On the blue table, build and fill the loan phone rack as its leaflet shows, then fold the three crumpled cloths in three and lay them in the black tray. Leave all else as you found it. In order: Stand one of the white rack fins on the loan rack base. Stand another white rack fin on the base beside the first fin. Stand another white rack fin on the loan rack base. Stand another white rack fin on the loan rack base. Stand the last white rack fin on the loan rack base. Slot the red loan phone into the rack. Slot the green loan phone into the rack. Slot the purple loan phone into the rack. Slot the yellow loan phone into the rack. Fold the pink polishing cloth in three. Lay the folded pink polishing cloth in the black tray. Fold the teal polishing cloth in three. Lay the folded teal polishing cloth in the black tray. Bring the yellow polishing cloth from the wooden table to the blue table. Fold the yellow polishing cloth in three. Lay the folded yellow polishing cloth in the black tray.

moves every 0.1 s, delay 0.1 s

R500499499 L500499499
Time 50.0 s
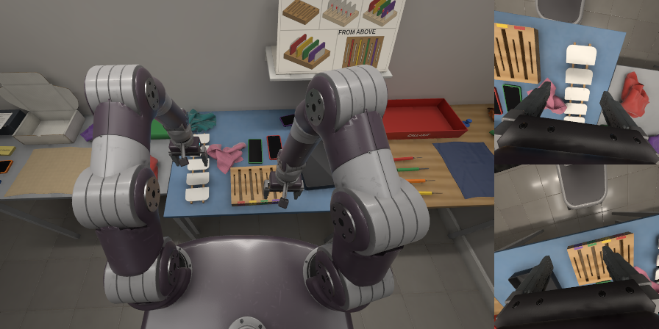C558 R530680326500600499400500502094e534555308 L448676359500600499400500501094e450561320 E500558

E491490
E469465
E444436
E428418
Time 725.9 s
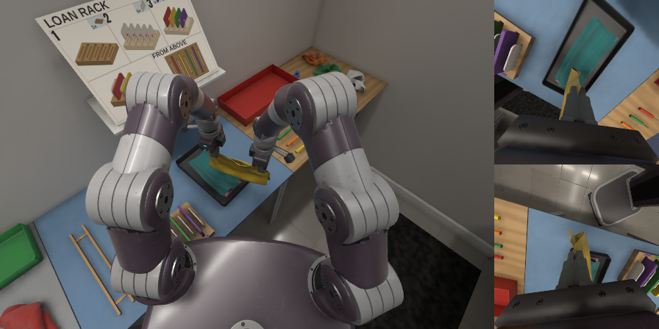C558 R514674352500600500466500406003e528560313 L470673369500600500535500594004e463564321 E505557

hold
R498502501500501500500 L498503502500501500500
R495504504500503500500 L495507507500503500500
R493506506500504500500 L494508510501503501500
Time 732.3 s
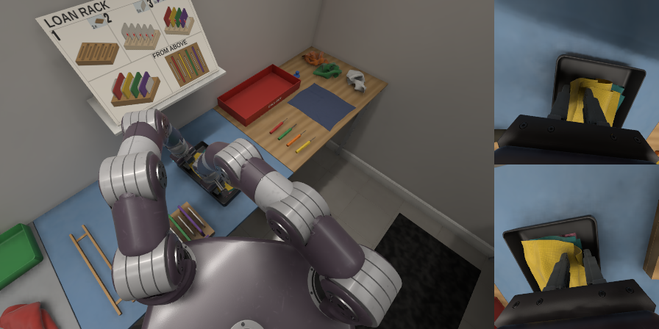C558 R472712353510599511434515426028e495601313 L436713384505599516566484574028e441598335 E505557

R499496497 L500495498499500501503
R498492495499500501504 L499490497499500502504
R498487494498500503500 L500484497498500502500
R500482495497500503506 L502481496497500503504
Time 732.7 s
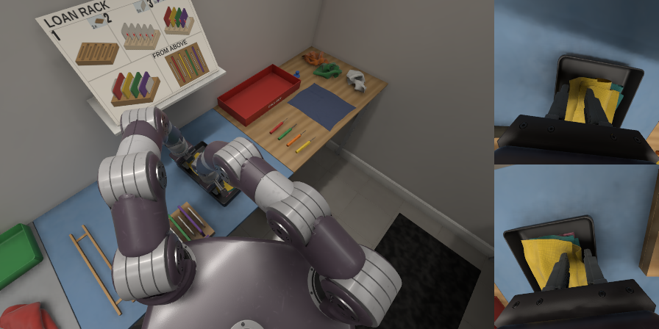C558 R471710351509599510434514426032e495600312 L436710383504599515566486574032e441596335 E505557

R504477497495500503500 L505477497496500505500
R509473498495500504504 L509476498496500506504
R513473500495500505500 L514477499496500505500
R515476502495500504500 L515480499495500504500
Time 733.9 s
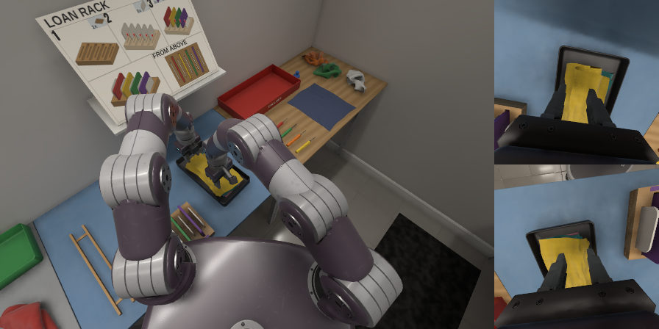C558 R476695351500600500433500425040e503585315 L441696383493600506567500574040e449585334 E505557

R501499499 L502499499
hold
hold
R502505502 L504504500499500499500
R502511505500500500497 L506509501498500498496
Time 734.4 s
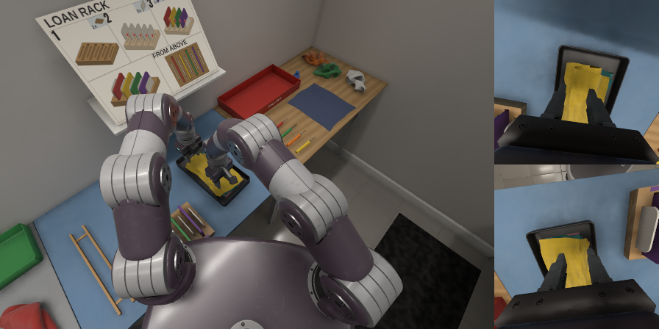C558 R476695351500600500433500425040e503585315 L441696383493600506567500574040e449585334 E505557

R501516508 L509515502498500498500
R501520511 L511518503498500498500
R502522511501500501497 L512520503498500497500
R502521510501500501496 L511519503498500497497
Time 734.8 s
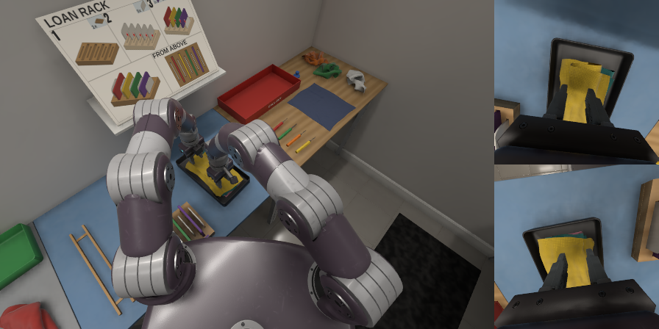C558 R476702355501600499433500425037e503592318 L445703384496600503567501574036e450592337 E505557

R501518508 L508516502499500498500
R501516505 L505514500
R501514502 L502512499500500499500
R501512500 L501511499
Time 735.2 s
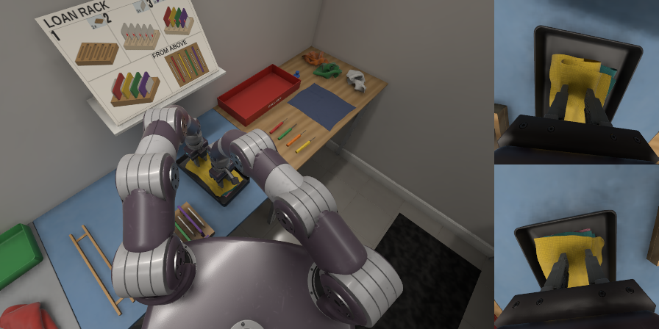C558 R477711359500600500433500425033e503602320 L448711385500600500567500574033e451600339 E505557

R501509499 L501508499
R501507499 L501506499
R501503499
hold
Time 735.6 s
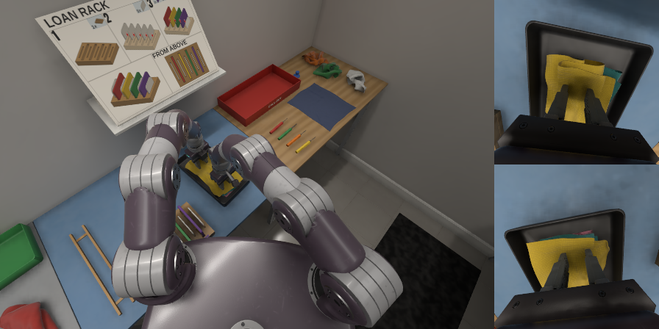C558 R477715359500600500433500425033e503607320 L448715385500600500567500574033e451605339 E505557

hold
hold
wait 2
R500500499 L500499499
hold
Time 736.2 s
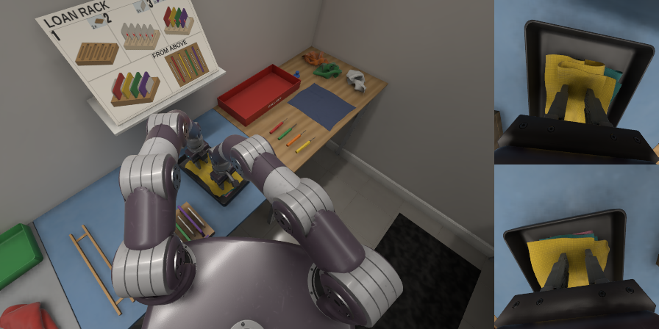C558 R477716359500600500433500425033e503607320 L448716385500600500567500574033e451605339 E505557

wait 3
L501500499
R501501499 L501501499
L500501499
hold
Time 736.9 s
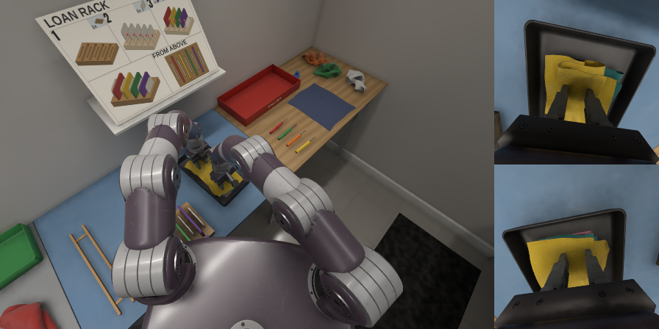C558 R477716359500600500433500425033e503607320 L448716385500600500567500574033e451605339 E505557

L501500499
L501500499
R500501499
hold
hold
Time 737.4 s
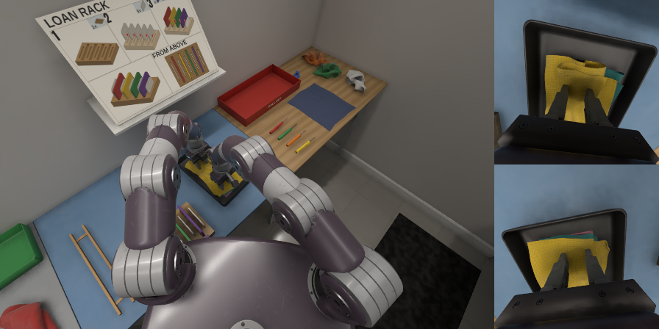C558 R476716359500600500433500425032e503607320 L448716385500600500567500574033e451606340 E505557

hold
L501500499
L500500499499500501500
R500500499499501500494 L500500499498500503494
R500501498 L500500498498500503500
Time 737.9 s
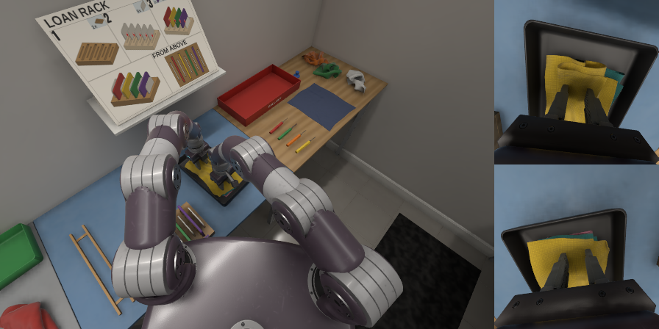C558 R476716359500600500433500426032e503608320 L448717385499600499567502574031e451606340 E505557

R499501497500500501493 L499500497499500501495
R498500496 L498500497
R498499496500500500493 L498500497501500500494
R498500496 L499500496
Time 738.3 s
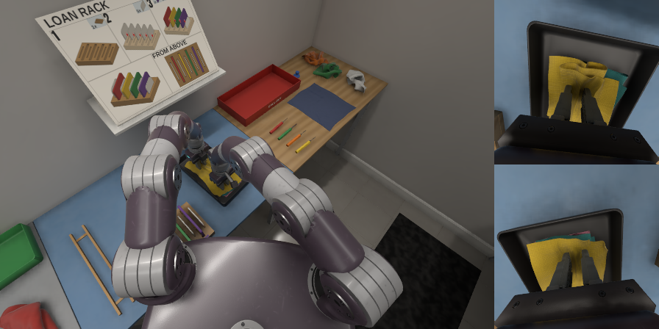C558 R475717358499600499433499426014e503608320 L447717384497600497567504574016e451607340 E505557

R499500497500500500495 L499500496500500500494
R499500497 L498500496
R499500497 L498500497
R499501497 L499501497
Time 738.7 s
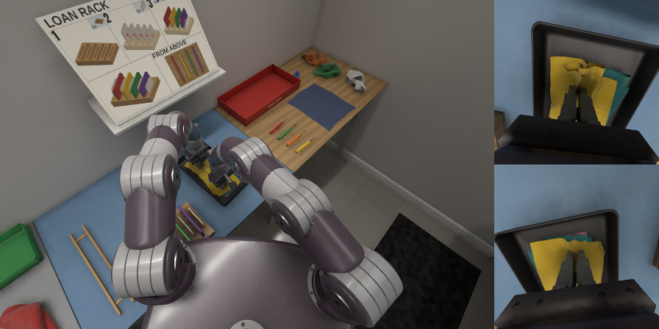C558 R475717357500600499433499426009e502608320 L446717383498600498567503574009e450606340 E505557

hold
hold
hold
R500500499499500501500 L500500499499500501500
R501499499496499504500 L500499499497500502500
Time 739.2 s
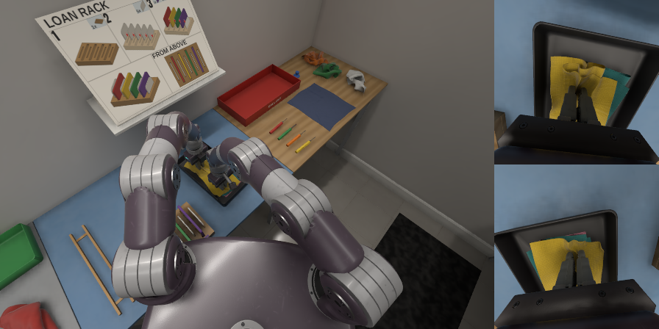C558 R474717357500600499433499426009e502608319 L446717383498600498567503574009e450606339 E505557

R501499499494499506500 L501499499495499504500
R501499499493500507500 L501499499494499506500
R501499498494500506505 L501499499494500506505
R500499498496500504500 L500498498496500504500
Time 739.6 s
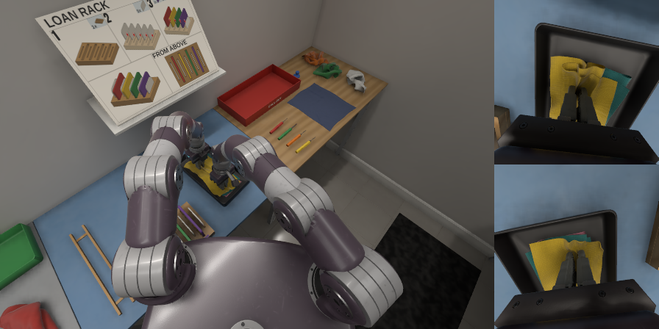C558 R475716357492599491434488426009e505609322 L446717383492599491566512574009e452609340 E505557

R499499498498500502505 L499499497498500502504
R498499497499500501500 L499500497
R499500496500500501505 L499500497500500500505
R499500496 L499500496
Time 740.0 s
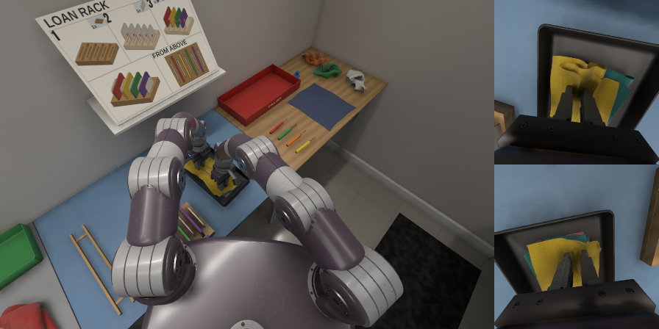C558 R474716357489599487434483427019e506610322 L445717382488598487566518573019e453610341 E505557

R499499497501500499505 L498500496501500499506
R499499497 L498499497
R499500497501500499504 L498499497501500500504
R499500497 L499499497501500500500
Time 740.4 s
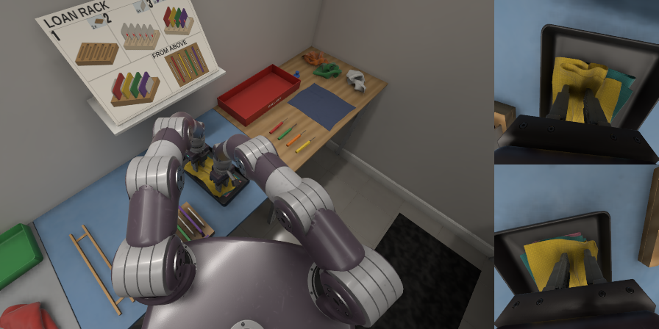C558 R473716356489599488434484426029e505609322 L445717381489599488566516574030e452609341 E505557

R499499497 L499499497501500499500
hold
hold
hold
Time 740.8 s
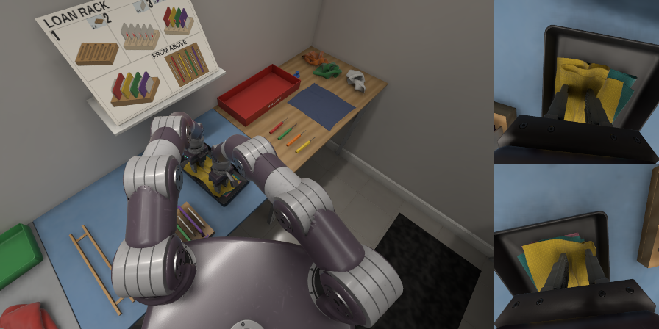C558 R472716355490599489434485426033e505609321 L444717381490599489566515574033e452608340 E505557

R501498498504500496500 L501497499504501497500
R501496498508500493500 L501495499508501494500
R500492499510500493500 L501493498510500493500
R500490499509500493500 L501490498509500493500
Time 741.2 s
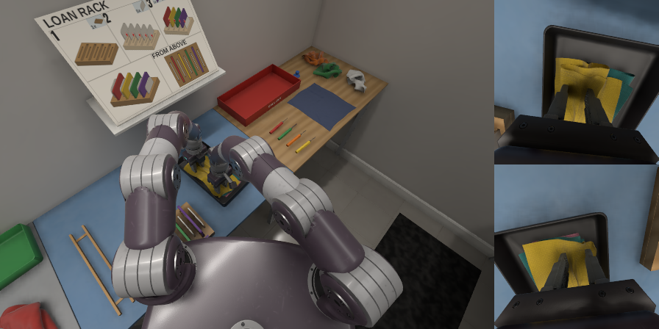C558 R472716355495600494433493426033e502607319 L444716380495600495567508574033e450604339 E505557

R502486500506500495500 L502486500507500496500
R504481501503500497507 L503481502505500499507
R509477502500500499500 L506476503502500502500
R513474501499500501516 L509474504501500504510
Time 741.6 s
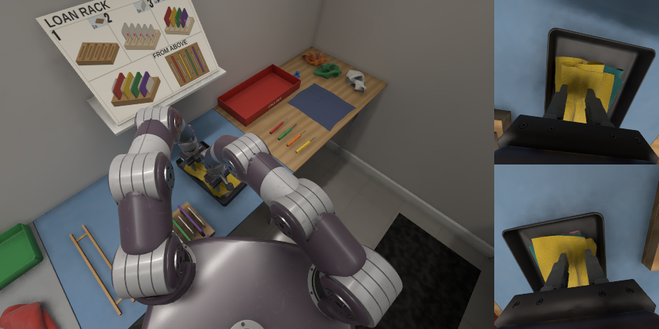C558 R473710355503600504433505426034e500600317 L445711381501600506567495574041e448596337 E505557

R516473500498500502500 L510473505500500505500
R517476498497500502500 L510476504499500505500
R511485499 L506485503499500504500
R504495499499500501500
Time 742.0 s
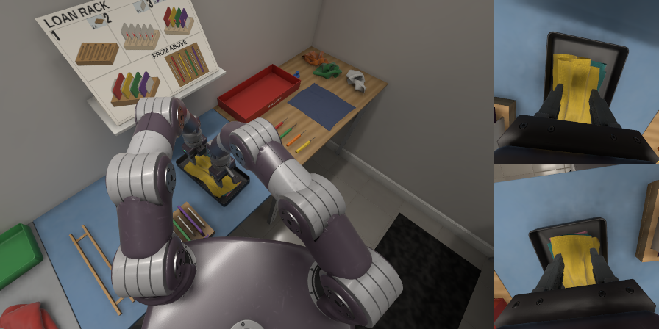C558 R479699356501600501433501425050e505589317 L448700384495600506567499574051e453588335 E505557

hold
R500500499
R501499499500500500503 L502498498500500500503
R505496499500499500500 L503495495500499500500
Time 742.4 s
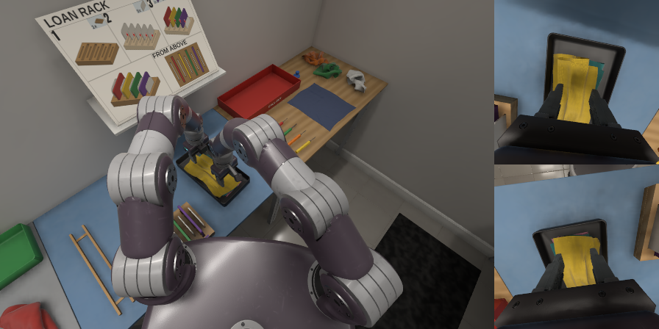C558 R480698356500600500433500425050e506588317 L448699384493600506567501574051e454588335 E505557

R511492499500498500509 L503492490500497499511
R518487499500495500500 L504487483499496498500
R523483500500493500510 L505481478499495498510
R527481500500493500500 L506479475498494498500
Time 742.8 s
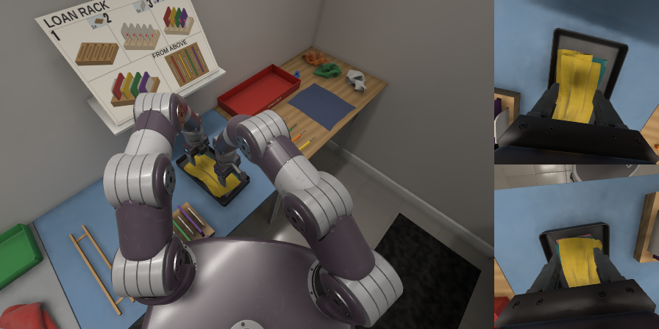C558 R484695355500600500437500423062e508584317 L449696380494600505564500576065e454583333 E505557

R528480500500493499506 L506479473498493498505
R528481500500492499500 L503480472498493498500
R529482499500492500505 L500482471499494498504
R529483499500493500500 L498483471499495499500
